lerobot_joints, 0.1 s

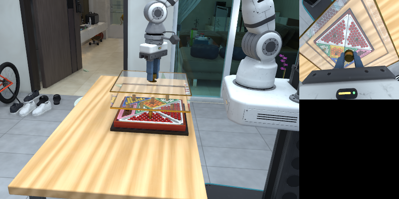R joints -21 17 124 0 39 46, 450 151 180, 0 0 -100, 43 90 0, 27. Torso joints 507. Camera 313 1089 460, 14 -92 -36, -99 -17 3
{"j1.pos": -21.1, "j2.pos": 17.4, "j3.pos": 123.6, "j4.pos": 0.3, "j5.pos": 39.0, "j6.pos": 46.5, "grip.pos": 25, "t1.pos": 506.6}

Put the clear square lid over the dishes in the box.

{"j1.pos": -17.5, "j2.pos": 20.2, "j3.pos": 125.7, "j4.pos": 0.3, "j5.pos": 34.1, "j6.pos": 43.3, "grip.pos": 1, "t1.pos": 506.8}
